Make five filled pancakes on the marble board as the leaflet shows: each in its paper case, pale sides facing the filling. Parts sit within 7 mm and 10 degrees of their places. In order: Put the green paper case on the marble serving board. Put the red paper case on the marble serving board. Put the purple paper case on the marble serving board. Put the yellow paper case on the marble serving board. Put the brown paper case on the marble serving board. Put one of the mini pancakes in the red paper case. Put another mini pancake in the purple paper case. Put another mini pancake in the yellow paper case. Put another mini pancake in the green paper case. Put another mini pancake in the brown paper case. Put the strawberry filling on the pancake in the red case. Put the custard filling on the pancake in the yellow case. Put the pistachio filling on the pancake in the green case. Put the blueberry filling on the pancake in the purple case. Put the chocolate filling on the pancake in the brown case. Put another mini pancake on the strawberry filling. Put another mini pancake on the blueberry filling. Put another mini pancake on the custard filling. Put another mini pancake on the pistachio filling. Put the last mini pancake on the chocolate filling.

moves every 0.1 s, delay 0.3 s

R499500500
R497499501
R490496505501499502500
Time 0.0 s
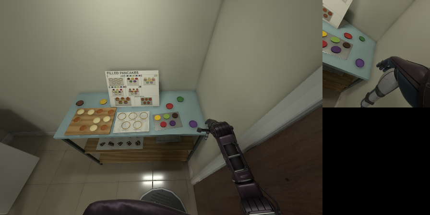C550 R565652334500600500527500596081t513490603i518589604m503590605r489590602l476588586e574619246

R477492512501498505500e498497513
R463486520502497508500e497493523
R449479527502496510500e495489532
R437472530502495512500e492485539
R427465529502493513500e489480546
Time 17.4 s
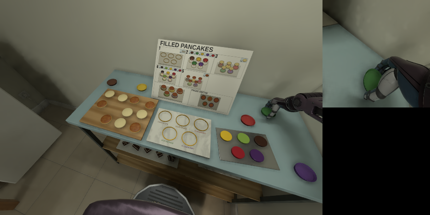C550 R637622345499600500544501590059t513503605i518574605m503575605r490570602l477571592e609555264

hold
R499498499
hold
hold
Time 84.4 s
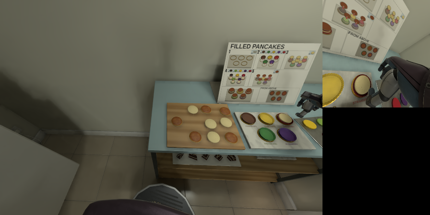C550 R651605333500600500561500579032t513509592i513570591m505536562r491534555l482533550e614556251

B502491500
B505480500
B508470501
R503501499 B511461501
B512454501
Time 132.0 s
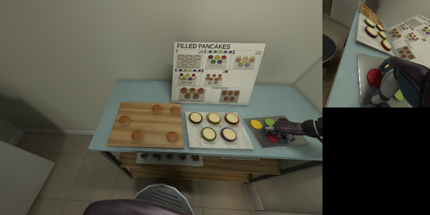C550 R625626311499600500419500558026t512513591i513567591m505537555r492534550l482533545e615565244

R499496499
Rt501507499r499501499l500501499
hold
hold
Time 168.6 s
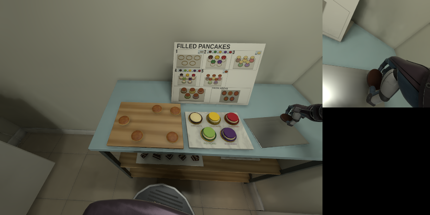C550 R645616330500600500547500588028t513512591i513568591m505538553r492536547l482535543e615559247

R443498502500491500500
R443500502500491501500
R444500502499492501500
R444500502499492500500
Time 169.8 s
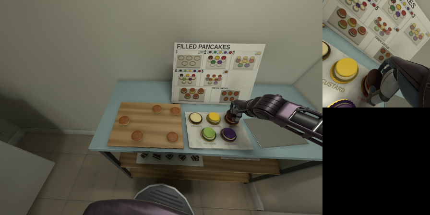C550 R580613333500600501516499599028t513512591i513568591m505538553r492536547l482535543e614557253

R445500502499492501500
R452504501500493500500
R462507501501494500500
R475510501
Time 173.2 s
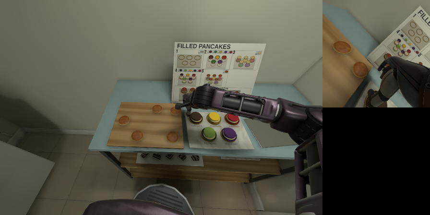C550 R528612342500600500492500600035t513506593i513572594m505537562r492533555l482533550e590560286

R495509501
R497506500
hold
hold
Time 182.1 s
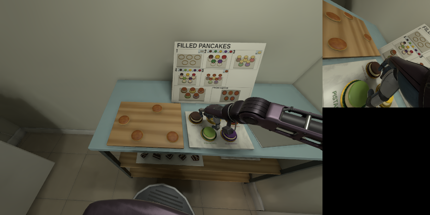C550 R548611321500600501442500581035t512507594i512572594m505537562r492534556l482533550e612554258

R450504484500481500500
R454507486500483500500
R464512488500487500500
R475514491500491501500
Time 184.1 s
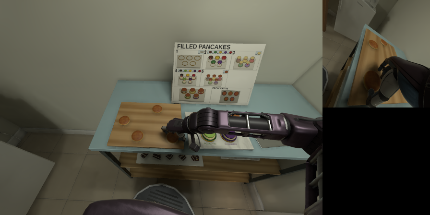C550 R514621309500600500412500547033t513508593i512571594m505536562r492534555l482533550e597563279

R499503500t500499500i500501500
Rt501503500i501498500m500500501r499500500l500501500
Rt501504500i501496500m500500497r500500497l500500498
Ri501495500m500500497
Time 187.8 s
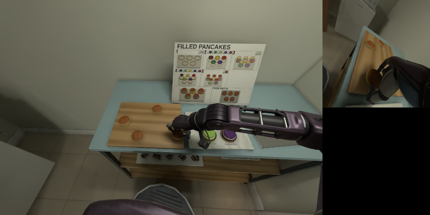C550 R521615310500600500411500546026t514514591i513566591m505538553r492536547l482535543e602558274

R552500503500497499500
R552500502500496499500
R551500502500496499500e509498476
R551500503500496500500
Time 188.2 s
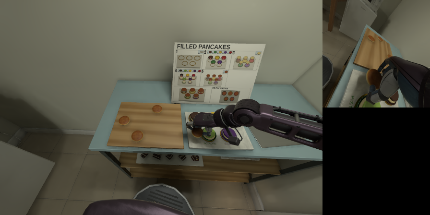C550 R541613311499600500409499541025t514514591i513566591m505538553r492536547l482535543e611555259

R544501503
R536503502499498499500
R525506500499498499500
R516507500
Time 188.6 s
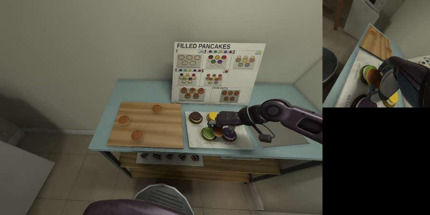C550 R563612312499600500407499536025t514514591i513566591m505538553r492536547l482535543e615554249

R507508500
R501507500
R498505500
R498503500t499504499i501494499
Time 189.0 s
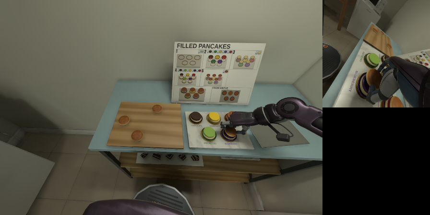C550 R575615312499600500406499534025t514514591i513566591m505538553r492536547l482535543e616556246

hold
hold
hold
Rt500503499i500498499
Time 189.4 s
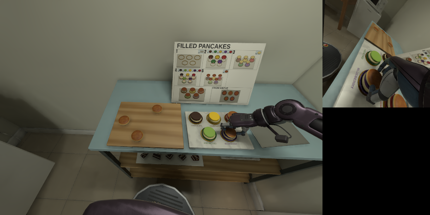C550 R575617313499600500406499534025t514514591i513566591m505538553r492536547l482535543e616557246

Rt501500500i500501500
Rt500498500i500502500
Rt500495502i500504501
Rt500493504i500506503m500499502r500500501l500500501
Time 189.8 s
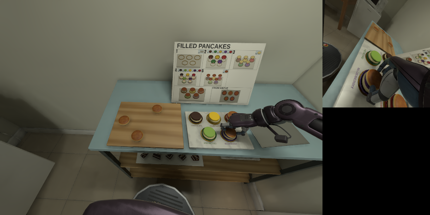C550 R575617313499600500406500534025t513514591i514565591m505538553r492536547l482535543e616557246

Rt499494503i499505503m500499505r500499504l500499503
Rt499497500i499502501r500499503
Rt499499499m500500505r500498505l501499504
Rm500500504r500499504l500500503
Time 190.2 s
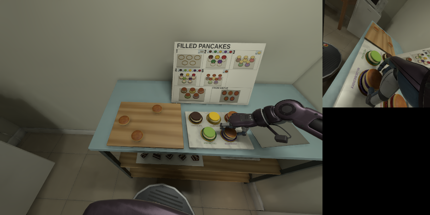C550 R575617313499600500406500534033t514508594i513571594m505538554r492536548l481535543e616557246

Rm500499504r500499504
R499498500
R499497500l501499502
R499494499
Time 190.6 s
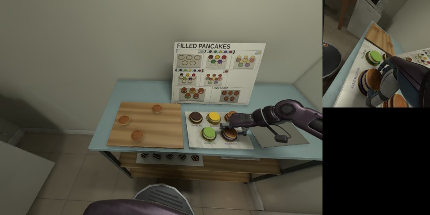C550 R575617313499600500406500534035t512507593i513572594m505537560r492534553l482534548e616557246

R499491499
R494488502
R486484506
R474485512
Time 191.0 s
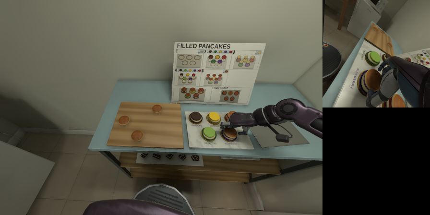C550 R575615312499600500406499534035t512507593i513572594m505536562r492534555l482533550e616556246

R462490517e492492526
R453494521
R450497522
R450499522
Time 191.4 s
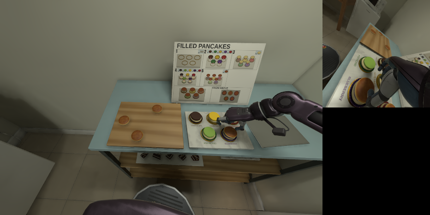C550 R568610316499600500406500534035t512507593i513572594m505536562r492534555l482533550e615555249

R451500522
R451500522501500500500e476496537
R451499522
R450499522
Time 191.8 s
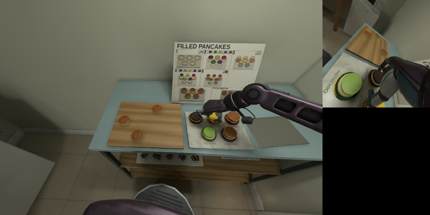C550 R548609325500600499406500534035t512507593i513572594m505536562r492534555l482533550e609554264

R450499522
R451500521e464498533
R451500521
R451503521
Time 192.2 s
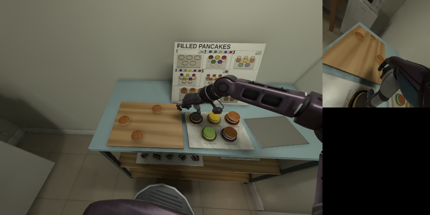C550 R528609334500600499406500534035t512507593i513572594m505536562r492534555l482533550e597552280

R451508521
R458513518
R468517514e466511515
R479518509
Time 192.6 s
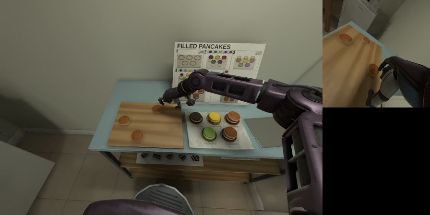C550 R508610343500600499406500534035t512507593i513572594m505536562r492534555l482533550e581553293

R488516505
R494511502
R498506500
R499503499
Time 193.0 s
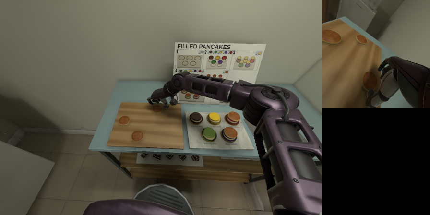C550 R496617348500600499406500534035t512507593i513572594m505536562r492534555l482533550e567558299

hold
hold
hold
hold
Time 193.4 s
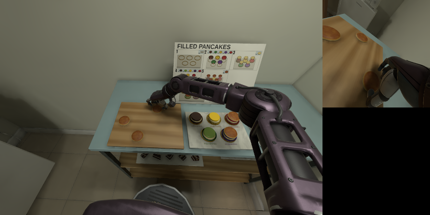C550 R495620349500600500406500534035t512507593i513572594m505536562r492534555l482533550e565560299

hold
R500499499
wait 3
R499503499t500502499i500499500
R499507499t500505499i500496500m500500499r500500499l500500499
R499510499t500502498i500498498m500501500r500500501l500500501
R499510499t500502500i500498500r499500500l500500499
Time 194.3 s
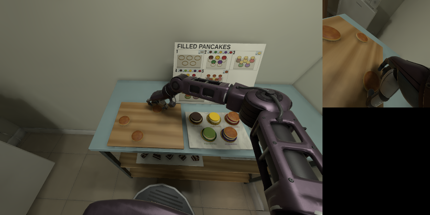C550 R496620349500600500406500534035t512507593i513572594m505536562r492534555l482533550e565560299

R499508499t501504499i501496499m500500498r500501498l500500498
R499505499t500499500i500501499m500500501r500501500l501500500
Rm500500501r500500501l500500501
Rt500498500
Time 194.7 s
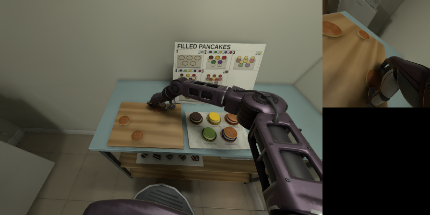C550 R496624349500600500406500534031t512510592i513569593m505537562r492533555l482533550e565563299

Ri500501499
hold
hold
Ri501494500
hold
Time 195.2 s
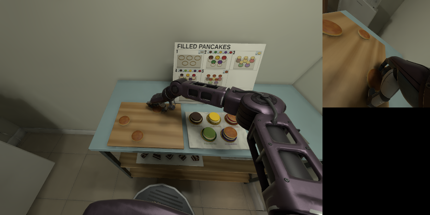C550 R495624349500600500406500534033t512509591i513571591m505537562r492534556l482533550e565563299

Rt500501500i500499500
Rt501504500i500499500m500500499r500500499
Rt501506499i500497499m500500497r500500498l500500498
Rr500500497l501500498
Rm500500497
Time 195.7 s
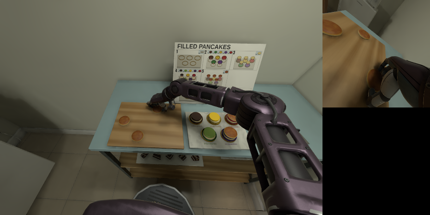C550 R495624349500600500406500534032t512508591i513568591m505537562r492534556l482533550e565563299

Rt500505499i501494499m500500497r500500498l501500498
Rr500500498
Rm500500497r500500498l500500498
hold
hold
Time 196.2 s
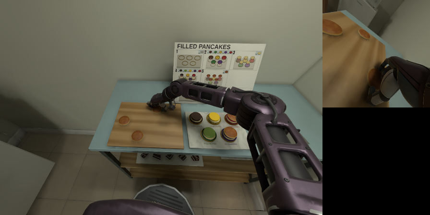C550 R496625349500600500406500534028t513512591i513568591m505537558r492534552l483533547e565563299

R499499500t500503500r500501499l500501499
R499498500
R499496500
R499494499t500504499r500501499l500501499
R499491499
R499491499t500506499i500495499m500500499r500501499
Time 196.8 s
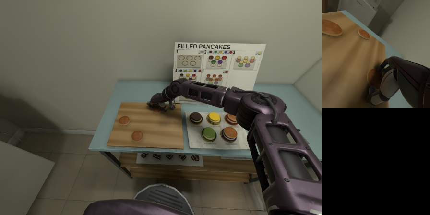C550 R496624349500600500406500534027t513512591i513566591m505537556r492534550l482534545e565563299

R499492499
Rt500505499m500501498r500501498l500500499
hold
hold
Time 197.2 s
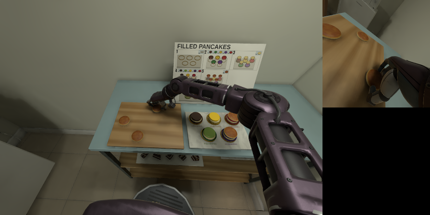C550 R496621349500600500406500534026t513513591i513566591m505537555r492535549l482535544e565562299

R502493499
R507487498
R517482495e516486496
R528483492e527486490
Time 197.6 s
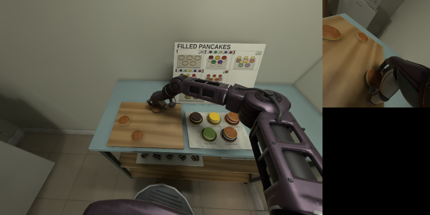C550 R496620349500600500406500534026t513514590i513566591m505538553r492536548l482535544e565561299

R539487490e533491486
R546493489e537497481
R548496489e537499478
R549499488e535502477
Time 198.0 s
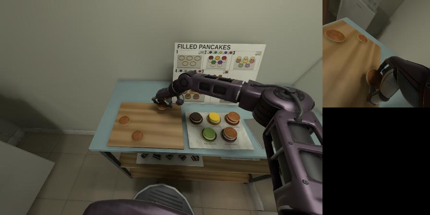C550 R505614347500600500406500534025t513514590i513565591m505538553r492536547l482535543e572556297

R550499488e534502474
R549500488e531503473
R548500488e527504474
R549500489e524503475
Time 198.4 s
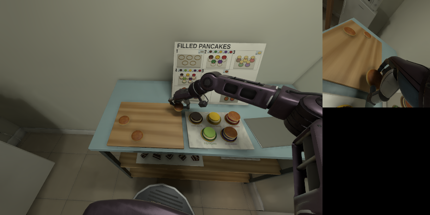C550 R525612342499600500406499534025t513514590i513565591m505538553r492536547l482535543e587555288

R549500489e523502473
R548500489e520503474
R542501490e515503479
R534503492e511502483
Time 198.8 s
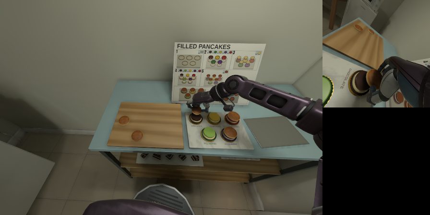C550 R545612338499600500406499534025t513514590i513565591m505538553r492536547l482535543e599557277

R523506494e507502489
R514507496
R506507498
R501507499
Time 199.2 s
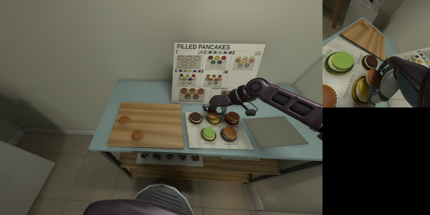C550 R562614335499600500406499534025t513514590i513565591m505538553r492536547l482535543e606558268

R499505500
R498503500
hold
R499500499
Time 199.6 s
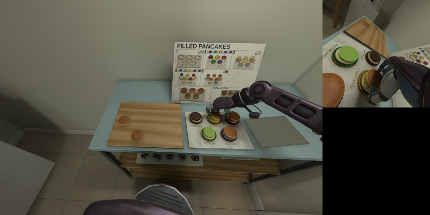C550 R565617334499600500406499534025t513514590i513565591m505538553r492536547l482535543e607559267

hold
hold
hold
Rt500502500i500497500
Rt500499500i500499500
